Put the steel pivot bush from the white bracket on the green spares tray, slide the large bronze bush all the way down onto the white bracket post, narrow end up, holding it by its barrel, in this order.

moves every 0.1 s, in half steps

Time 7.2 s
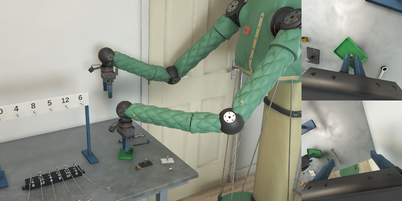C522 R442672704500600500466500594110e538663773 L471721636500600500448500585013e592659594

hold
hold
hold
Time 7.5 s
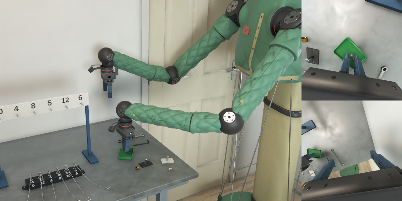C522 R442672704500600500467500594110e538663773 L471721636500600500448500585013e592659594

hold
R504496498 L504500498
L504506498
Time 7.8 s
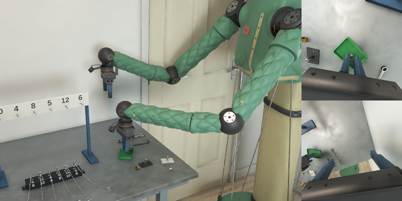C522 R442672704500600500466500594110e538663773 L472722636500600500448500585013e592659594

L504512498
L504516498
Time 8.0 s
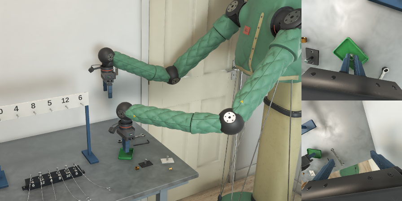C522 R442672703500600500466500594110e538663773 L472723636500600500448500585013e592659595

L504512498
L505506496
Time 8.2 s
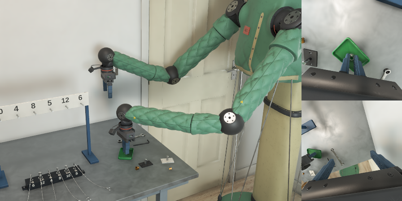C522 R442672704500600500466500594110e538663773 L472725636500600500448500585013e592660595

L504500498
hold
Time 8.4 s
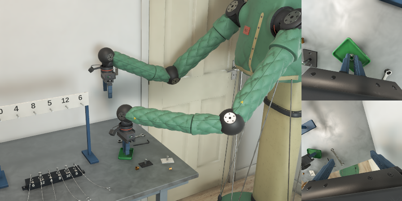C522 R442672704500600500466500594110e538663773 L472726635500600500448500585013e593660595

L503498499
hold
L503498499500500500515
hold
